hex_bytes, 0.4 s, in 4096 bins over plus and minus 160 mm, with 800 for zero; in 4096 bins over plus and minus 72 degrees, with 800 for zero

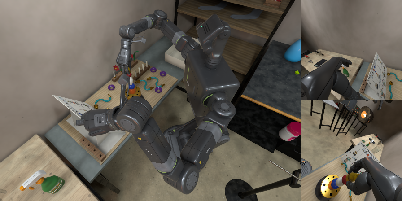R -171 694 747, 0 100 1, -30 1 -96, 19, tips 15 30 124, 24 64 125, 6 65 125, -9 41 58, -21 40 53. L -200 491 286, -22 88 42, 97 16 17, 96, tips 15 12 123, 23 -106 124, 6 -106 125, -10 -40 66, -22 -39 60. Base. Camera 1876, -4 80 59, 100 4 0

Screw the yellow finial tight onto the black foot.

8028047FC802805C6AF417FC7EB80380580E8018038128047F48097FA7FC80C7F57FF8047FE800800800000800800800800800800800800800800800800800800800800800800
